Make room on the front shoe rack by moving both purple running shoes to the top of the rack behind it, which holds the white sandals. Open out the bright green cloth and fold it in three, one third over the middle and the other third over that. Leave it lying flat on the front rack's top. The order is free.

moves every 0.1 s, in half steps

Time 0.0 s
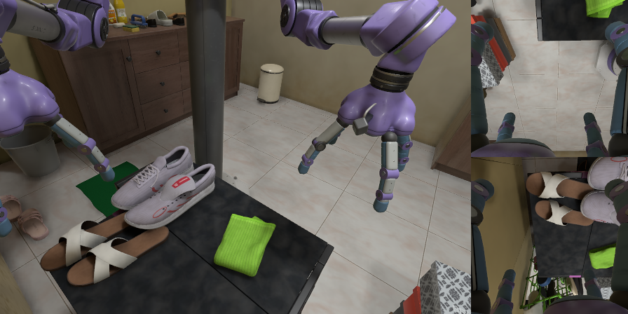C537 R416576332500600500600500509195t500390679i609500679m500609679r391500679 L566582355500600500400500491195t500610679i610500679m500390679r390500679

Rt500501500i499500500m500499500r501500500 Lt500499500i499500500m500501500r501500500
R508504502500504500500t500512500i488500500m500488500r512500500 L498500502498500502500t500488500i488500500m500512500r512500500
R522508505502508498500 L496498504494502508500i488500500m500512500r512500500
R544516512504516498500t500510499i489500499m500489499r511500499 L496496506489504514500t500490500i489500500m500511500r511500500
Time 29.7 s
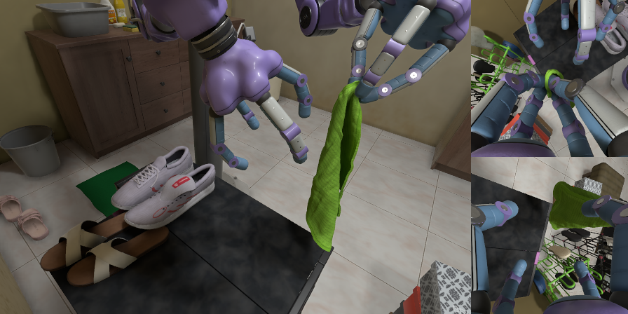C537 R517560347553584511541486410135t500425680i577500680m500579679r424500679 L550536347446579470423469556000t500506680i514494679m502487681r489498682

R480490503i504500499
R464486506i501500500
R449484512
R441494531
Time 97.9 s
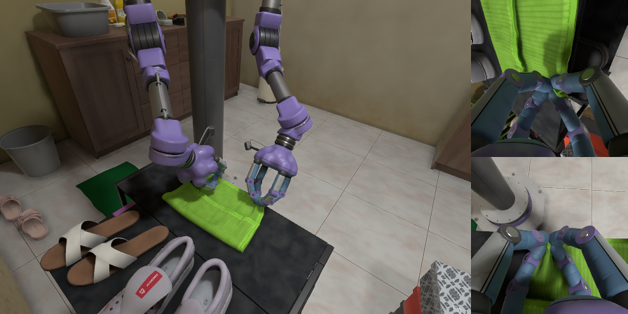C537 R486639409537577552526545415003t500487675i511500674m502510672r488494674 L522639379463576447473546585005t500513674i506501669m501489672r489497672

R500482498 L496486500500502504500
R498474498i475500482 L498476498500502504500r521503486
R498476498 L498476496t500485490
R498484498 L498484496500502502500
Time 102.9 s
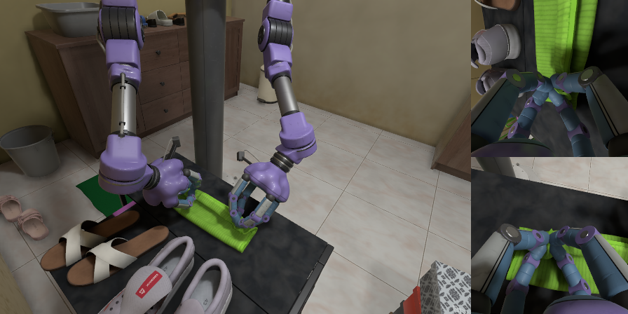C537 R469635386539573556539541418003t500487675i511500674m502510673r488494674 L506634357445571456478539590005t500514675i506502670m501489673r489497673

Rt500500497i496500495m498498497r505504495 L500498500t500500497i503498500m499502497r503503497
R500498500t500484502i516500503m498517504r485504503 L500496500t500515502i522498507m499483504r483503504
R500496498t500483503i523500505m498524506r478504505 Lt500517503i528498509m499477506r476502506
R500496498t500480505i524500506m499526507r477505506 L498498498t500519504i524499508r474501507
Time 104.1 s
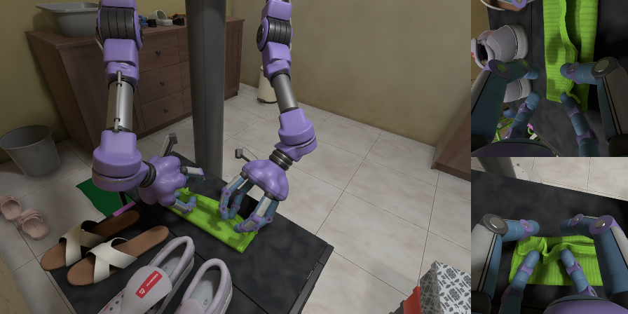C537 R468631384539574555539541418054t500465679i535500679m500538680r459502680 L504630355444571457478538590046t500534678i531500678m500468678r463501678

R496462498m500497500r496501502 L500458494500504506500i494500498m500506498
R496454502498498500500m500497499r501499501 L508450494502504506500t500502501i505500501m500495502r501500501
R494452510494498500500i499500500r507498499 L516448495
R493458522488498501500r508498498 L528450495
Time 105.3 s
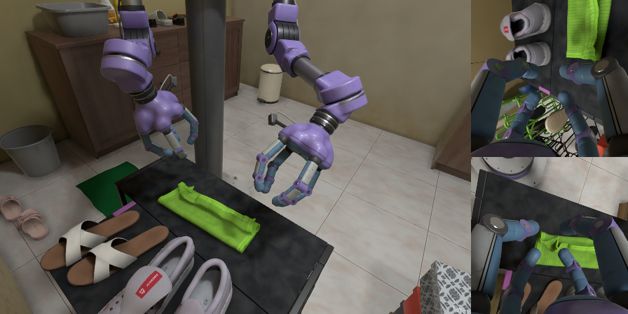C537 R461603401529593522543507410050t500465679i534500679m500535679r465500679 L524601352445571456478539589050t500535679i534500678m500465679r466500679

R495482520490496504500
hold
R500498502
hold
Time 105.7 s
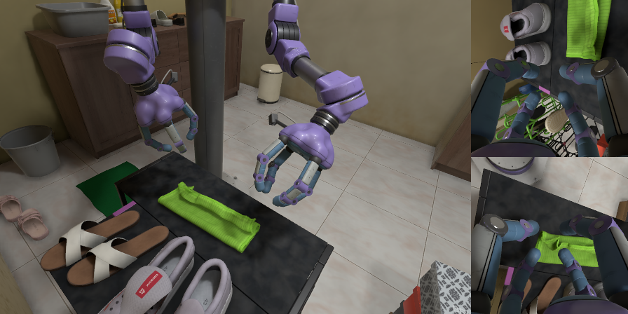C537 R460602402528594519544505411050t500465679i534500679m500535679r465500679 L524601352445571456478539589050t500535679i534500678m500465679r466500679

R500500500
R504506500502502500500 L498504504
R510514498506504500500 L493512512498504500500
R522526499512510501500 L485526523496508498500
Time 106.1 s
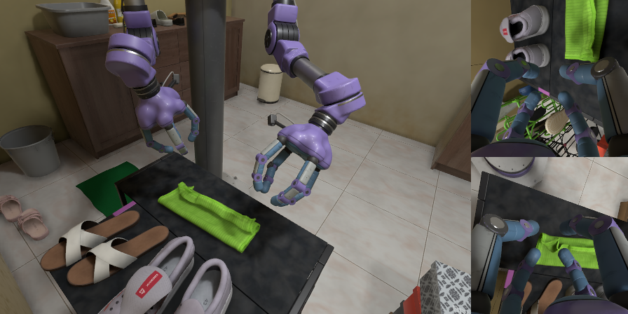C537 R462604402528593522542508410050t500465679i534500679m500535679r465500679 L523603353444570456480540589050t500535679i534500678m500465679r466500679

R534540497520516503500 L476540535492512496500
R544550496526518503500 L470552547490516494500
R546554494528520503500 L468556551490518494500
R544556496526520503500 L468554549490518496500
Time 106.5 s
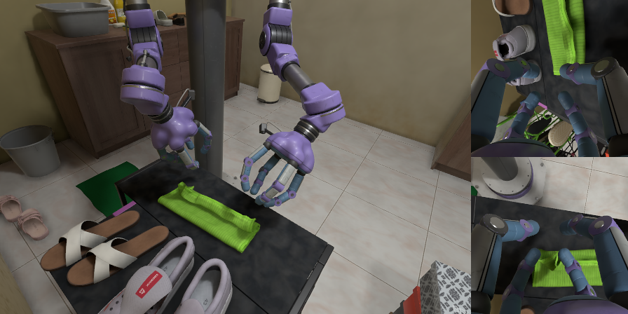C537 R471615402530588536529527408050t500465679i534500679m500535679r465500679 L517614363443570458492547588050t500535679i534500678m500465679r466500679

R540556496522518501500 L470552545490516496500
R532554495518514501500 L474554535492512496500
R518552493510510500500 L477554521496508498500
R504548490504506500500 L480550507
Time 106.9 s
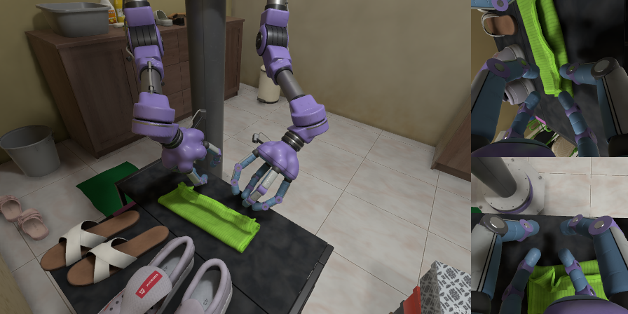C537 R477626401533584544521539410050t500465679i534500679m500535679r465500679 L511626369441569459501551586050t500535679i534500678m500465679r466500679

R493540486 L482538493
R483526481 L481526483
R477512477 L479512475
R473504475 L477502469
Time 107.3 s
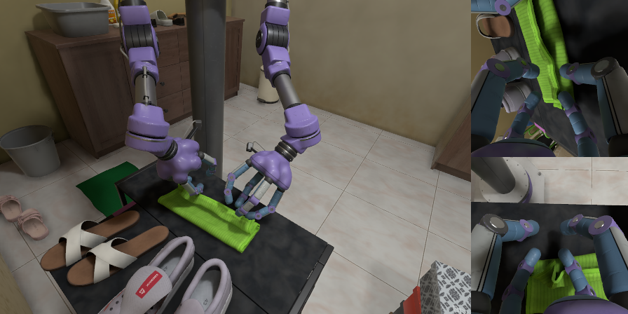C537 R473631397533584544520539410050t500465679i534500679m500535679r465500679 L507630365440569459500551586050t500535679i534500678m500465679r466500679

R473500475 L479500469
R471498475 L481498469
R467498479 L483496469
R467498479 L485498471
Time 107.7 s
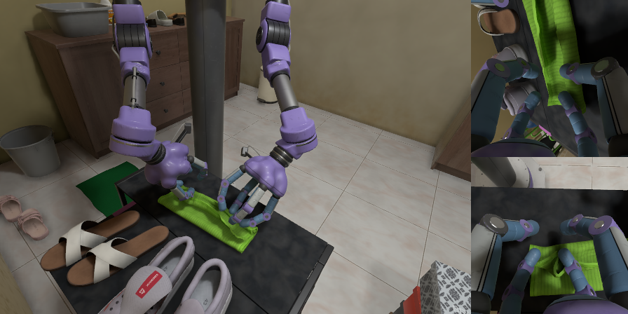C537 R467631392533584543520539410050t500465679i534500679m500535679r465500679 L503630359441569459500551586050t500535679i534500678m500465679r466500679

R467500481 L489500473
R467502483 L489502472
R467504485 L489502470
R467504485 L489504472
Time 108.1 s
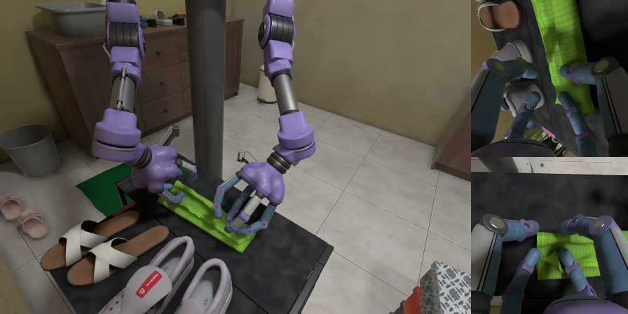C537 R460632388533584543520538410050t500465679i534500679m500535679r465500679 L500630352441569459500551586050t500535679i534500678m500465679r466500679

R467504485 L491506472r499499500
R468506489 L493506476
R478504491 L495504482r499500500
R488502495 L496502490
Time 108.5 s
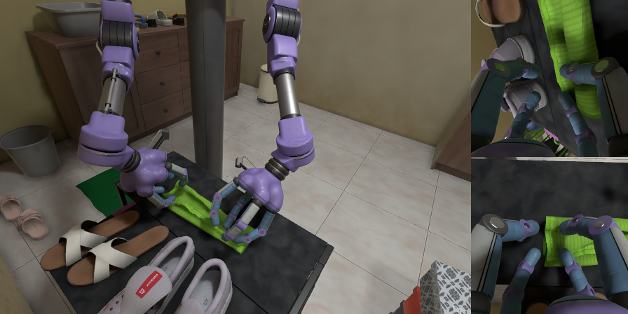C537 R454632386533584543520538410050t500465679i534500679m500535679r465500679 L499632348441569459500551586050t500535679i534500678m500465679r465500679

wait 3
R500500500
hold
hold
L502500504
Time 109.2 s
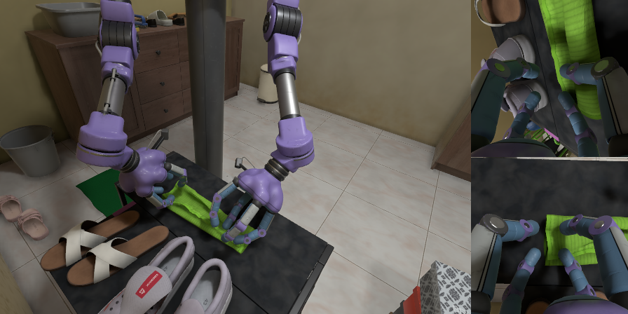C537 R454632385533584543520538410050t500465679i534500679m500535679r465500679 L499631348441569459500551586050t500535679i534500678m500465679r465500679

L504498510
L507498518
L509496522
L511498527
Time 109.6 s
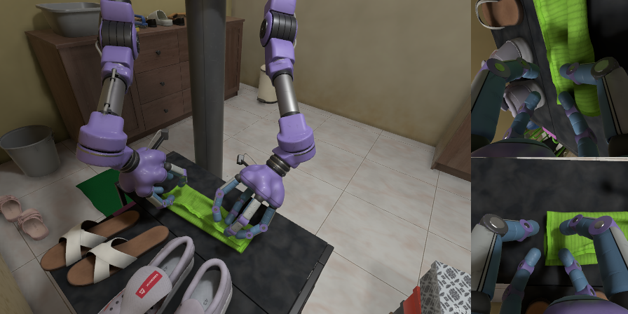C537 R454632385533584543520538410050t500465679i534500679m500535679r465500679 L501631352441570459500551586050t500535679i534500678m500465679r465500679

L513498527
L513500527
L513500525
L509502520
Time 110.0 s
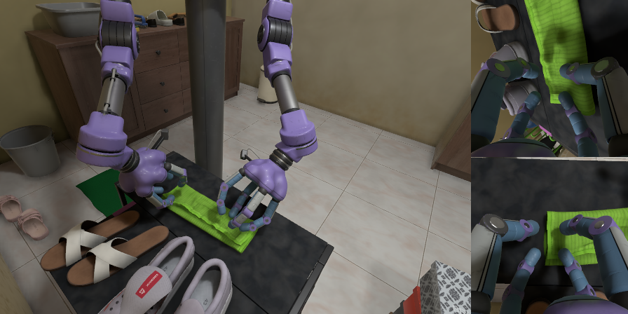C537 R454632385533584543520538410050t500465679i534500679m500535679r465500679 L503631357441570459500551586050t500535679i534500678m500465679r465500679

L505502512
L504500504
hold
hold
hold
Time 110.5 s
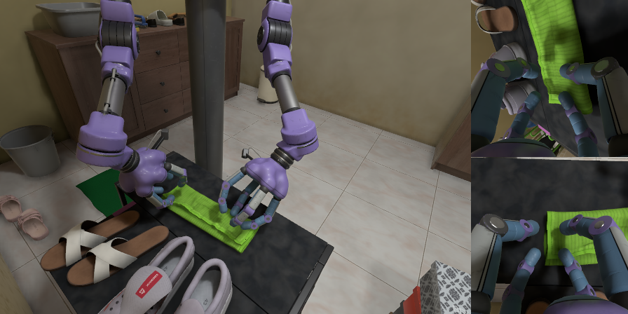C537 R454632385533584543520538410050t500465679i534500679m500535679r465500679 L504631358441569459500551586050t500535679i534500678m500465679r465500679

R500492500t500495500i505500500m500505500r495500500 L500492500t500505500i506500500m500495500r495500500
R500482502 L500482500500502502500
R496468504 L502468500
R494454508t500499500 L510454498502504504500
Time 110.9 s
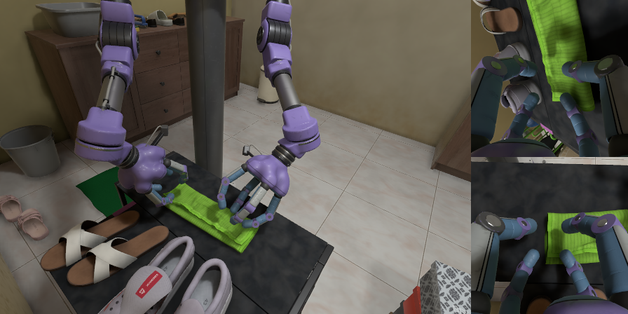C537 R454629386533584543520538410059t500460679i539500679m500539679r461500679 L504627358440569460501551586059t500539679i539500678m500461679r461500679

R487440521498502498500i501500500 L528440497
R478432537498502496500 L548430492
R472424547498502496500 L558424493
R470422551498504496500 L564422491
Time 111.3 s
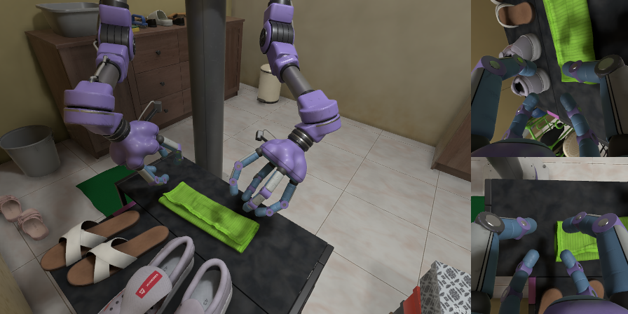C537 R450614393535585540519535408060t500460679i539500679m500540679r461500679 L513612357439569461501550586059t500540679i540500678m500460679r460500679

R468424553498504494500 L564424493
R470432549500502494500 L560430493
R478448537500502496500 L544448494
R487466523 L528464495
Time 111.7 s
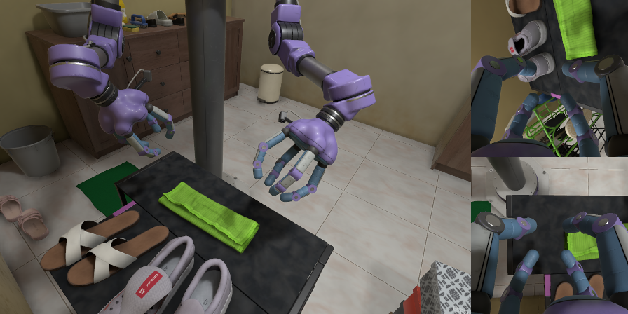C537 R444600402539585536517532407060t500460679i540500679m500540679r461500679 L525598356438569461501550586060t500540679i540500678m500460679r460500679

R491484512 L514484499
hold
R500500500 L500502500
hold
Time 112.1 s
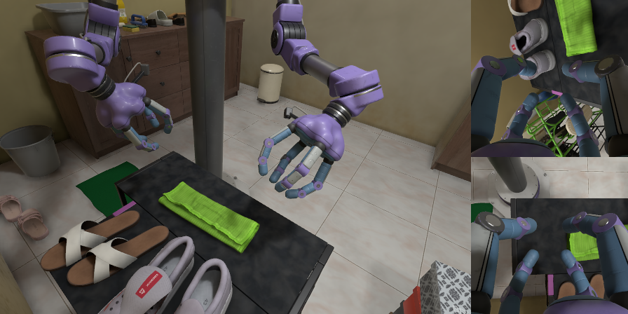C537 R443597404539584537517533407060t500460679i540500679m500540679r461500679 L527596356438568461501550586060t500540679i540500678m500460679r460500679

hold
hold
hold
hold
